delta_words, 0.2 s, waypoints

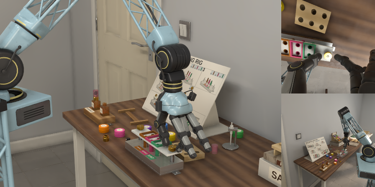R 101 555 1259, 2 100 -2, 61 -2 -79, 38, tips 0 -32 176, 30 125 157, 0 30 178, -30 122 159. Base. Camera 1452, 0 30 96, 100 0 0

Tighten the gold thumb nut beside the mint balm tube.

R left 1 up 1 ccw 23 open 1t500500500i500500500m500501500r500504496 B500500500
